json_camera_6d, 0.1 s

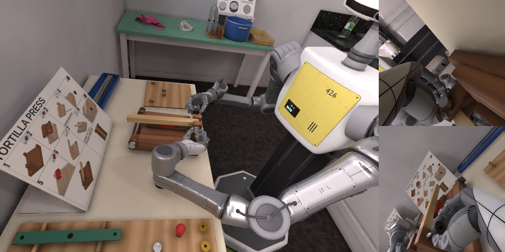R 33 -71 907, -10 71 -70, -100 -8 6, 22, tips 15 31 134, 26 70 136, 6 69 135, -11 47 60. L 28 22 807, 11 -68 73, -87 -41 -26, 16, tips 16 -35 134, 26 -67 135, 6 -68 135, -12 -47 60. Base. Camera 663, 15 -72 -68
{"right": {"position": [0.033, -0.071, 0.907], "rotation": [0.015, -0.700, -0.714, -0.995, -0.080, 0.058], "gripper": 0.022, "thumb": [0.015, 0.031, 0.134], "index": [0.026, 0.070, 0.136], "middle": [0.006, 0.069, 0.135], "ring": [-0.011, 0.047, 0.060]}, "left": {"position": [0.028, 0.022, 0.807], "rotation": [-0.475, 0.610, 0.634, -0.874, -0.413, -0.257], "gripper": 0.016, "thumb": [0.016, -0.035, 0.134], "index": [0.026, -0.067, 0.135], "middle": [0.006, -0.068, 0.135], "ring": [-0.012, -0.047, 0.060]}, "base": [0.000, 0.000, 0.000]}

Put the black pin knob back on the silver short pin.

{"right": {"position": [0.033, -0.071, 0.907], "rotation": [0.011, -0.702, -0.713, -0.995, -0.077, 0.060], "gripper": 0.007, "thumb": [0.014, 0.040, 0.131], "index": [0.025, 0.063, 0.134], "middle": [0.007, 0.067, 0.134], "ring": [-0.011, 0.047, 0.060]}, "left": {"position": [0.028, 0.023, 0.807], "rotation": [-0.476, 0.611, 0.633, -0.873, -0.414, -0.256], "gripper": 0.002, "thumb": [0.013, -0.058, 0.125], "index": [0.024, -0.058, 0.132], "middle": [0.006, -0.056, 0.130], "ring": [-0.012, -0.047, 0.060]}, "base": [0.000, 0.000, 0.001]}
